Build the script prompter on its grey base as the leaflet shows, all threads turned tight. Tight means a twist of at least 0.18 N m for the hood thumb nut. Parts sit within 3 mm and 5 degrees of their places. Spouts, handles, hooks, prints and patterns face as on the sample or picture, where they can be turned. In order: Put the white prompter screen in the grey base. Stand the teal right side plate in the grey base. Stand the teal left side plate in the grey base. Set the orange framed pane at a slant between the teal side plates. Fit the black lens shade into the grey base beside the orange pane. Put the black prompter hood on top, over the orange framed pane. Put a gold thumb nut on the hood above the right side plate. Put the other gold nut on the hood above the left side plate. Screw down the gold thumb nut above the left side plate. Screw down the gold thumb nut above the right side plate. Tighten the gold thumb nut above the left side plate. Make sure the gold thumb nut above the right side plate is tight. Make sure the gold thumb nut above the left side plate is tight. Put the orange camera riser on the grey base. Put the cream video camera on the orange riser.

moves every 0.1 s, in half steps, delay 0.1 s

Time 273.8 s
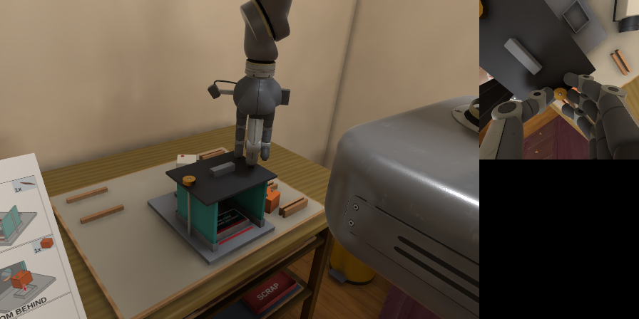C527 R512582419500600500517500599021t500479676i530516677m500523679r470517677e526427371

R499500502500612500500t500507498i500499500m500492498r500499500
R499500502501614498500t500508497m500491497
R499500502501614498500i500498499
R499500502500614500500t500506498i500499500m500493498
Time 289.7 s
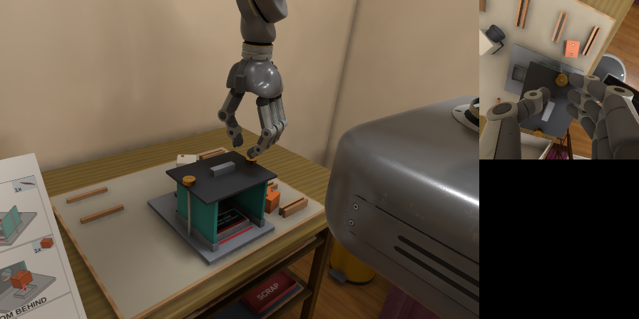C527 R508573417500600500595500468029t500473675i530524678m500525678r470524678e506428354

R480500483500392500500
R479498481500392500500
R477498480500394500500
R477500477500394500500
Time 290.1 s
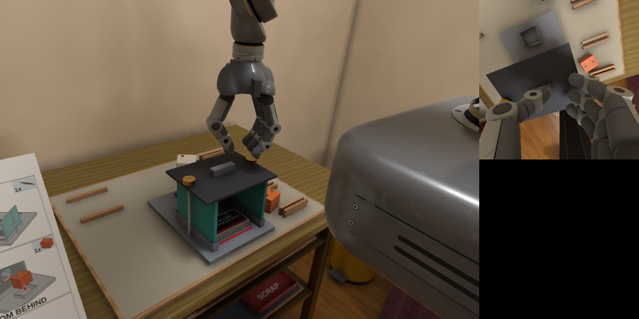C527 R504573413500600500587500549029t500473675i530524678m500525678r470525678e514424356

R475500476500392500500
R475500476499392502500
R475500476499394502500
R475500476500394500500
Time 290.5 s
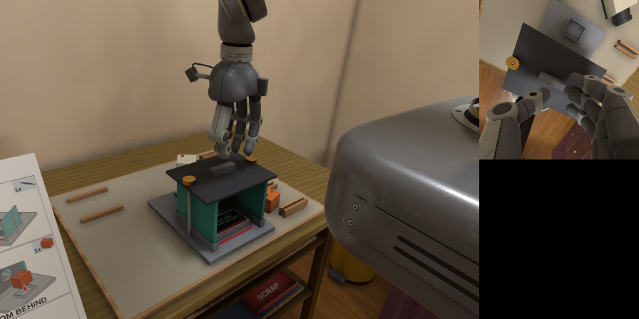C527 R499573408500600500532500595029t500473675i530524678m500525678r470525678e518422357

R474500475500392500500
R473500477500392500500
R474500478500392500500
R476500479500394500500
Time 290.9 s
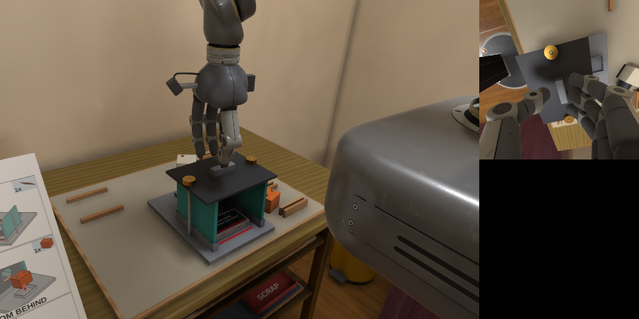C527 R492573402500600501442500581029t500473675i530524678m500525678r470525678e524420360

R476500479500394500500
R476500479498392499500
R477500480498392499500
R479500481499392502500
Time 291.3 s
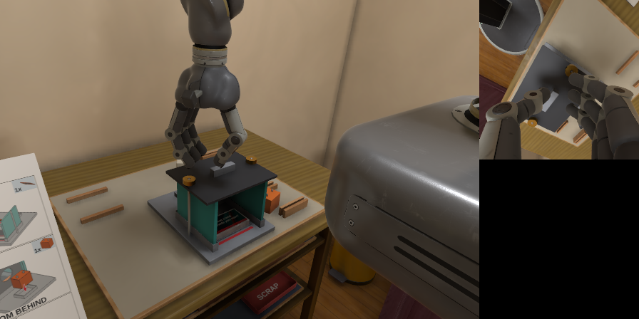C527 R487573397500600500401500511029t500473675i530524678m500525678r470525678e527421363

R479500484499392502500
R481500485500392500500
R482500487500394500500
R486500489500394500500
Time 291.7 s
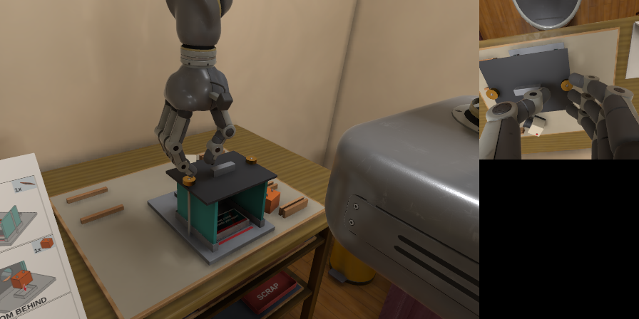C527 R483573394500600500419500442029t500473675i530524678m500525678r470525678e530422367

R489500492500392500500
R492500494500392500500
R494504495500400500500
R497510498500416500500
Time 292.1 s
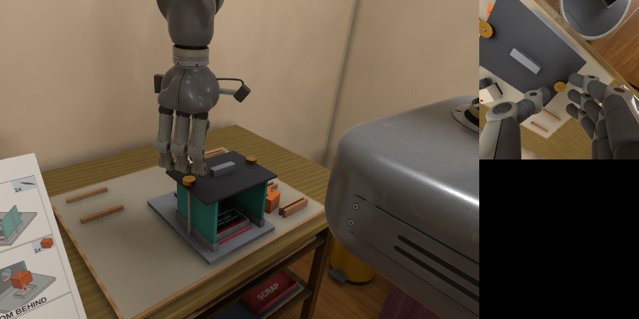C527 R480573393500600500496500400029t500473675i530524678m500525678r470525678e536425374

R498518499500440500500
R501526498500466500500
R500528500499484502500
R500530500
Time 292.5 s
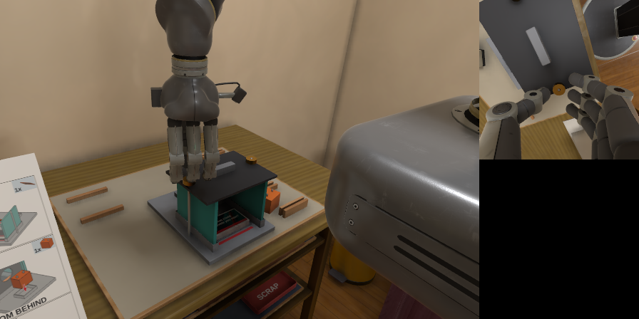C527 R480579392500600500528500404029t500473675i530524678m500525678r470525678e535429378

R502522501
hold
hold
hold
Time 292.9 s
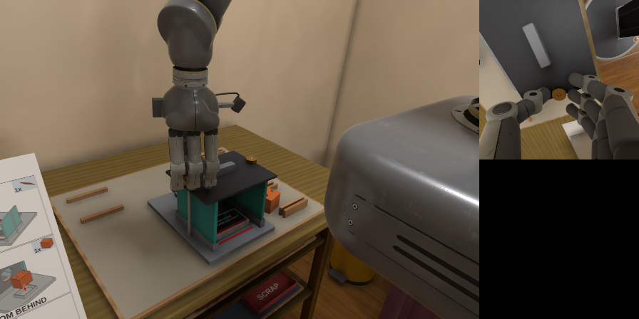C527 R480581392500600500528500404029t500473675i530524678m500525678r470525678e534430379

R500500500
Rt500504500i500496500m500495500r500496500
hold
R500500500501516498500t500504501m500495500r500496501
R500500500501548498500t500504501i500497501m500497500r500497501
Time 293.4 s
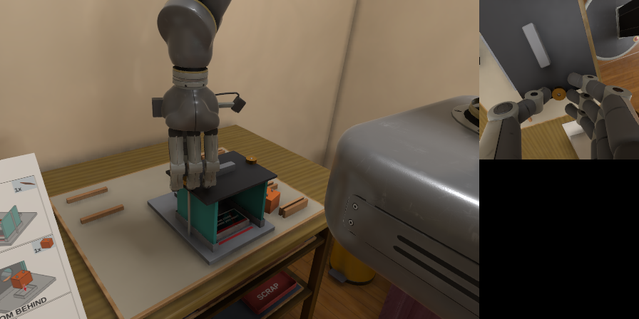C527 R480582392500600500526500403022t500476675i530521678m500521678r470521678e533430379

R500500500500578500500t500503499i500499500m500497499r500498499
R500500500500598500500t500513494i500494498m500491497r500493497
R502500501500610500500t500521490i500490496m500487495r500490496
R501500498500614500500t500517492i500492497r500493497
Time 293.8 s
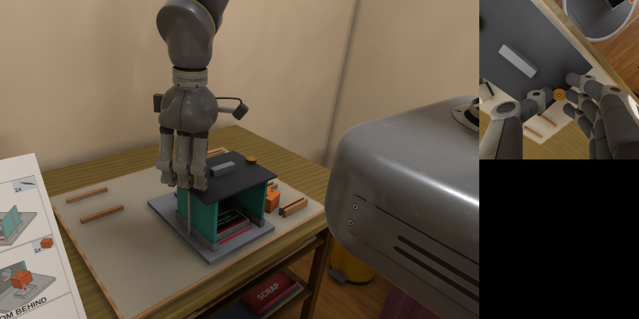C527 R480582393500600500464500407018t500479675i530517677m500521678r470516676e528428374

R500498497500614500500t500516494i500494498m500485495r500495498
R500498497500614500500t500514495i500498500r500498500
R500500497500614500500t500513495
R500500497500614500500t500511496m500485496r500500501
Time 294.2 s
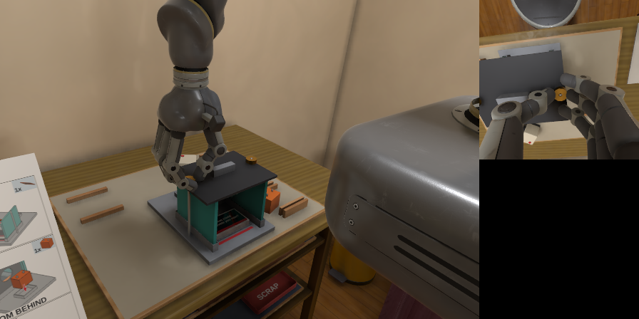C527 R481582392500600500405500469017t500482674i530510675m500522679r470510675e522426367

R498500499500614500500t500509497i500501501m500487497r500501501
R498500499500614500500t500507498i500503501m500489497r500503501
R500500500500614500500t500505498i500504501m500490497r500504501
R500500500500614500500t500503499i500504501m500491497r500504501
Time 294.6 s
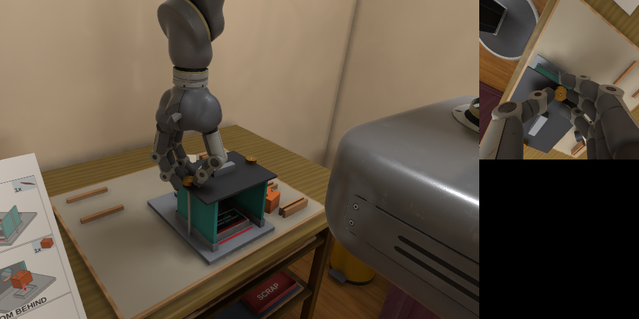C527 R480582392500600500416500554018t500481675i530512676m500522679r470512676e515425360

R501500498500614500500t500501500i500504502m500492498r500504502
R501500498500614500500
R501500498500614500500t500503499m500491497
R501500498498614499500t500502499m500492498
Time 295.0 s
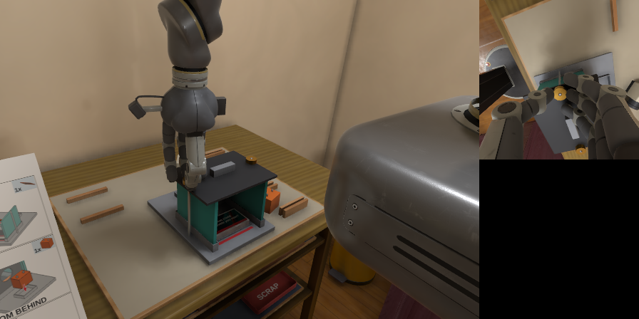C527 R480581392499600500488500599019t500479676i530516678m500522679r470516678e509426353

R501502498498614499500t500501500i500501500m500493498r500501500
R501502498500614500500m500494498
R501500498500614500500t500501500i500501500r500501500
R502500497500614500500t500501500i500501500r500501500
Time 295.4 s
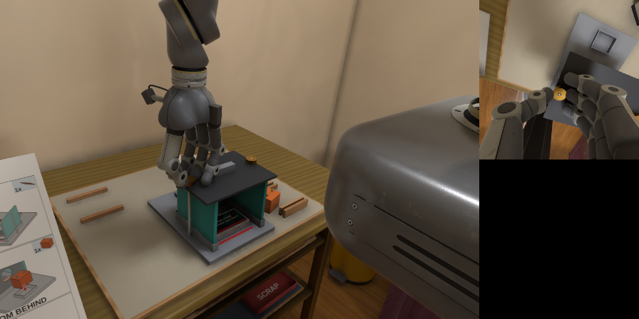C527 R480581392499600500569500572020t500478676i530517678m500521679r470517678e501428345

R501502498498614499500
R500502497498614499500
R500500497500614500500
R501500498500614500500t500502499
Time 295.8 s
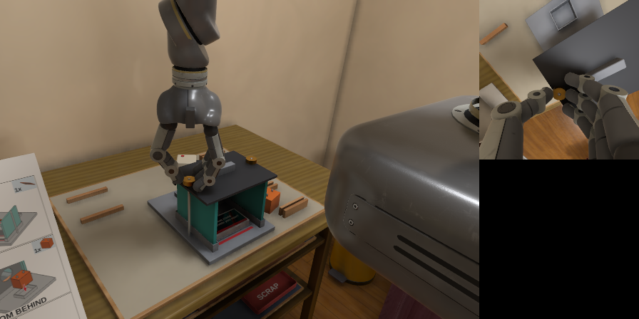C527 R480581393499600500600501492020t500478676i530518678m500521679r470517678e493432335

R501502498498614499500
R500502500498614499500m500494498
R500500500501604498500t500504499i500499500r500499500
R500500500501588498500t500505498i500498499m500493498r500498499
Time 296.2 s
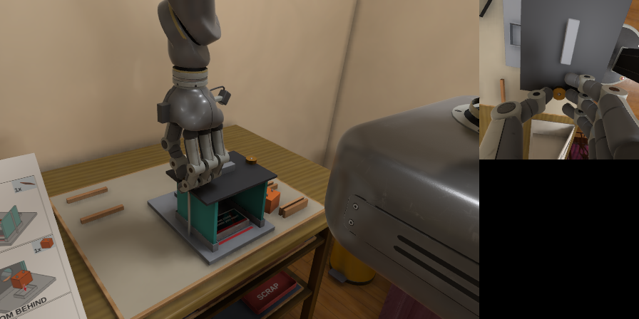C527 R480581393500600500558500418020t500478676i530518678m500521679r470517678e485440325

R500500500500560500500t500506498m500492498
R500500500500526500500
hold
Ri500499500
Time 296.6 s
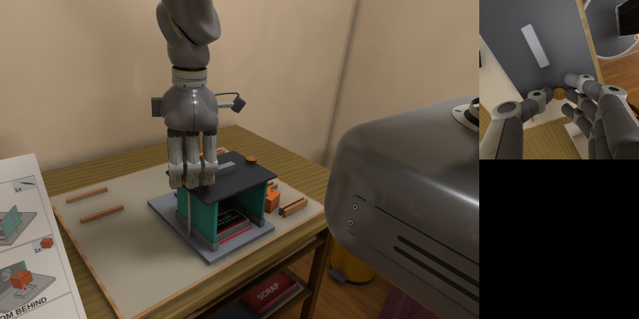C527 R480581393500600500525500403019t500478676i530516677m500521679r470516677e483443322

hold
R500500500500508500500
R500500500500520500500
R500500500500528500500
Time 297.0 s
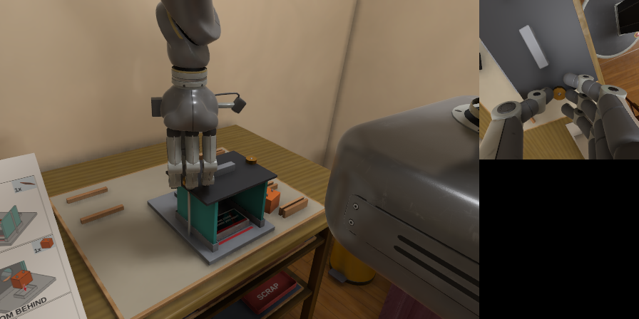C527 R480581393500600500520500402019t500478676i530515677m500521679r470516677e483443322

R500500500500532500500t500504498i500501500
R500500500499524502500t500504499m500493498
R500500500499512502500
Rt500505498i500499500m500492497
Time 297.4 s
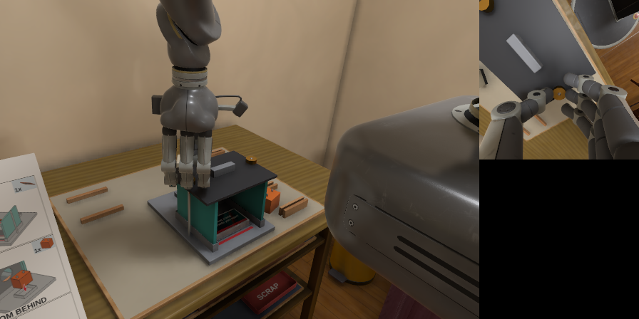C527 R480581393500600500501500400019t500478676i530516677m500521679r470516677e481445320

Rt500506498
hold
Rt500503499i500501500m500496499
Rt500499500i500501500m500500501
Rt500498500i500502500m500502500r500502500
Rt500497500i500503500m500503500r500503500
Rt500496500i500505500m500504499r500505500
Rt500496500r500504500
